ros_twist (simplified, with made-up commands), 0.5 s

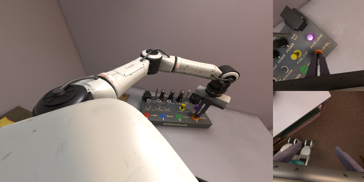R 328 -261 1092, 0 0 -100, 0 -100 0, 128. L 570 188 895, 2 0 -100, 29 -96 1, 8. Base. Head 62 40. Camera 107 74 1334, 36 68 -64, 88 -47 0

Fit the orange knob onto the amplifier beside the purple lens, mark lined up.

right_twist: {linear: {x: 0.000, y: 0.000, z: 0.000}, angular: {x: 0.00, y: 0.00, z: 0.00}}
right_gripper: {position: 0.128}
left_twist: {linear: {x: 0.003, y: -0.001, z: 0.037}, angular: {x: 0.00, y: 0.00, z: 0.00}}
left_gripper: {position: 0.032}
cmd_vel: {linear: {x: 0.000, y: 0.000}, angular: {z: 0.000}}
head: {pan: 0.00, tilt: 0.00}
